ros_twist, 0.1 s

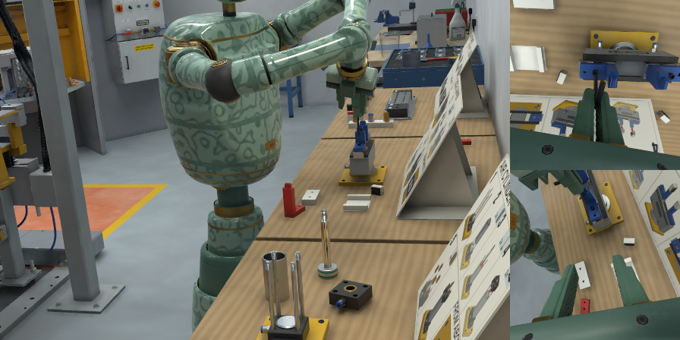R 493 -193 258, -26 56 -79, 97 15 -21, 42. L 444 -33 204, 3 0 -100, -6 100 0, 4. Base. Camera 1147 -1761 610, -49 82 -28, 87 49 -9

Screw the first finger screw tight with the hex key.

right_twist: {linear: {x: 0.000, y: 0.000, z: 0.000}, angular: {x: 0.00, y: 0.00, z: 0.00}}
right_gripper: {position: 0.042}
left_twist: {linear: {x: 0.004, y: -0.001, z: 0.002}, angular: {x: 0.01, y: 0.05, z: 0.40}}
left_gripper: {position: 0.000}
cmd_vel: {linear: {x: 0.000, y: 0.000}, angular: {z: 0.00}}
